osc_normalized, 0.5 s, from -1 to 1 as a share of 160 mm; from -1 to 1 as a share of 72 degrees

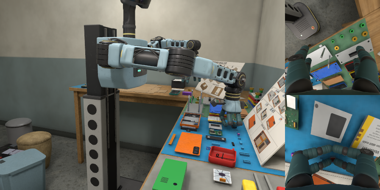R 545 -15 -1, 0 0 -100, -31 95 0, 0, tips 19 -7 108, 19 7 108, -19 10 109, -19 -10 110. L 331 370 154, 0 0 -100, 50 87 0, 112, tips 19 66 131, 19 -66 131, -19 -66 131, -19 66 131. Base. Camera 454 -912 321, -33 92 -21, 94 34 1

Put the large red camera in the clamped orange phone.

[-0.215, 0.199, 0.263, -0.001, 0.000, -0.043, 0.99, 0.000, 0.000, 0.000, 0.000, -0.006, -0.007, 0.000, -0.006, -0.004, 0.000, 0.007, -0.004, 0.000, 0.000, 0.000, 0.000, 0.000, 0.000, -1.00, 0.000, 0.000, 0.000, 0.000, 0.000, 0.000, 0.000, 0.000, 0.000, 0.000, 0.000, 0.000, 0.000, 0.000, 0.000]
